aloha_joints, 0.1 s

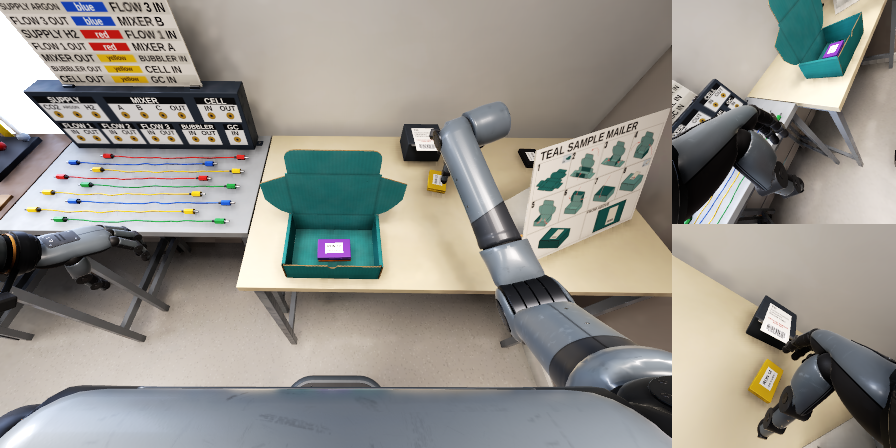R joints 30 22 -9 84 10 -77 29, 684 -304 974, -2 0 -100, 97 -25 -2, 96, tips 16 -13 122, 29 106 123, 6 107 125, -18 107 121. L joints -40 51 35 132 84 -69 -30, 351 430 999, 0 0 -100, -83 56 0, 64, tips 17 -6 124, 27 -87 125, 6 -87 125, -16 -88 121. Torso joints 739. Base. Head 0 55. Camera 122 0 1483, 57 0 -82, 0 -100 0
[-0.698, 0.898, 0.614, 2.302, 1.460, -1.210, -0.531, 0.67, 0.017, -0.006, 0.124, 0.027, -0.087, 0.125, 0.006, -0.087, 0.125, -0.016, -0.088, 0.121, 0.523, 0.392, -0.158, 1.462, 0.181, -1.351, 0.501, 1.00, 0.016, -0.013, 0.122, 0.029, 0.106, 0.123, 0.006, 0.107, 0.125, -0.018, 0.107, 0.121, 0.739, 0.000, 0.000, 0.000, 0.002, 0.961]

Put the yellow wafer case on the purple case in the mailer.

[-0.703, 0.894, 0.619, 2.305, 1.463, -1.211, -0.534, 0.67, 0.017, -0.006, 0.124, 0.027, -0.087, 0.125, 0.006, -0.088, 0.125, -0.017, -0.088, 0.121, 0.542, 0.393, -0.159, 1.425, 0.171, -1.325, 0.510, 1.00, 0.017, -0.013, 0.122, 0.030, 0.106, 0.123, 0.006, 0.107, 0.125, -0.018, 0.107, 0.121, 0.739, 0.000, 0.000, -0.001, 0.003, 0.961]
